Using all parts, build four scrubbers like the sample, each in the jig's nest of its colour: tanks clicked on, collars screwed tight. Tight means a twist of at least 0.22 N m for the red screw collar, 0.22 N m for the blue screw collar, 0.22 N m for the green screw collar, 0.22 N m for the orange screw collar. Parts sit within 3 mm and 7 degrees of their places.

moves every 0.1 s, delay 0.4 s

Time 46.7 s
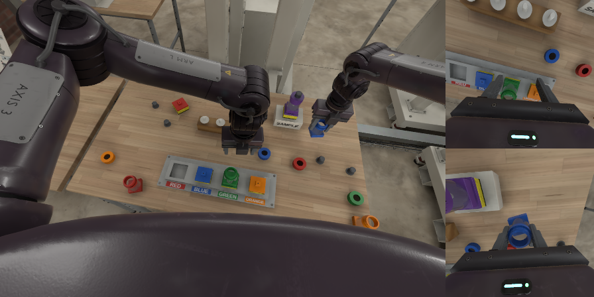C563 R579653350500600500598500481043e604550287 L505644326500599511600500502072e439544312 E502562

R452487480500502500500 L464505540505490501500
R452489479499503500500 L465506539505490501500
R452489480499503500500 L464505540505490501500
R451489480500502500500e478497516 L464506540505490501500
R451488480500502500500e474490519 L464506539505490502500
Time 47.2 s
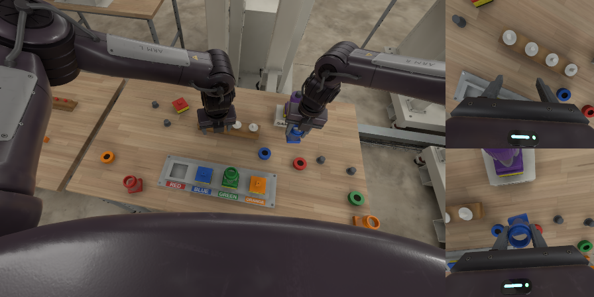C563 R551646338500600500597500476043e601548290 L485647351495598520597500523072e428543312 E502562

R452488480500503500500e468484519 L465507538505490502500
R452488480500503500500e466482518 L466508539506490502500
R453489480500503500500e463481516 L467510536505491502500
R453489480e463486514 L470508533504492502500
R452491480500502500500e461495513 L475507528504493502500
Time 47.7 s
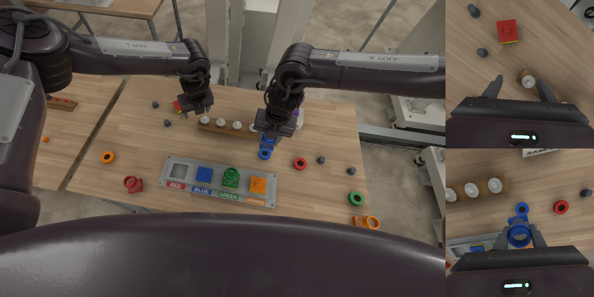C563 R527641329500600500596500471043e589544298 L467651371489596526592500540072e426547311 E502562

R452494480500503500500e457493511 L481505522504494502500
R454500480500503501500e456496509 L486504515502495501500e513517499
R457508481500503501500e458505506 L491502508
R463517484e465515505 L495501503501499501500
R471524487500501500500
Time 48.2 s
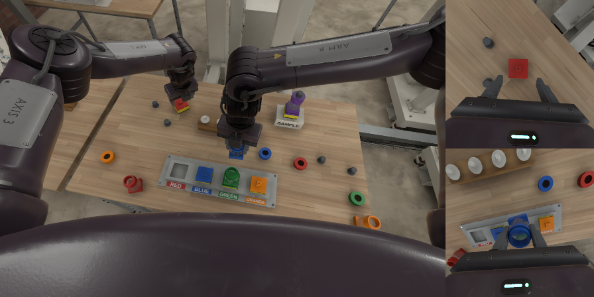C563 R499636317501600500594499466043e567537306 L452656390480593531584500554072e431554311 E502562

R479525489500501500500
R484523492500501501500
R489517494
R494510496 L500498498
R497504497
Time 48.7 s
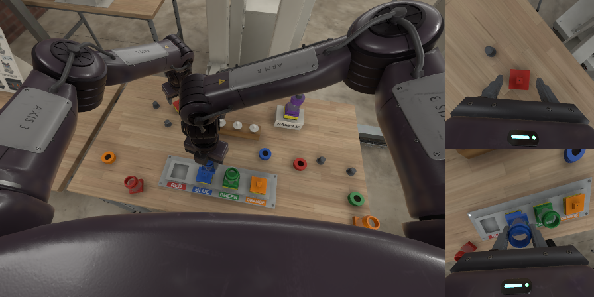C563 R483646310501600499593499463043e549545308 L450658392479593531584500555072e434557311 E502562

R500501498501501500500
hold
R502500499500500500500
hold
R501499499
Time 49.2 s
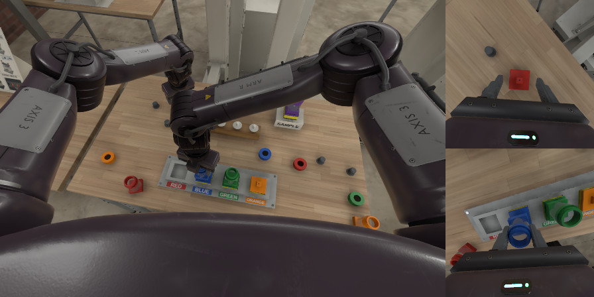C563 R479652309500600500593500462043e545549307 L450658392479593531584500555072e434557311 E502562

hold
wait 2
R502499499 L502498497
R503499500
hold
L501499497
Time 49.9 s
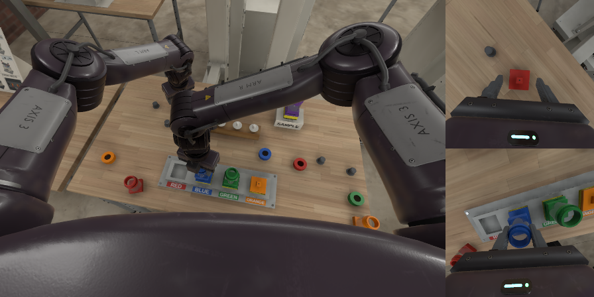C563 R479652309500600500593500462043e545549307 L450658392479593531584500555072e434557311 E502562

hold
hold
R501503499
R502507500
R502510500
R502511499
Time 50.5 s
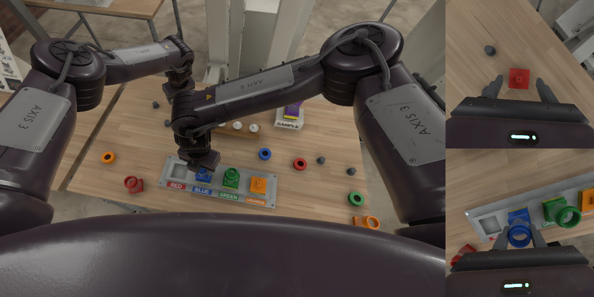C563 R479652309500600500593500462043e545549308 L450658391479593531584500555072e433557311 E502562

R501511498501501500500
R501511498
R501510499500500500500
R501510499
R501506499
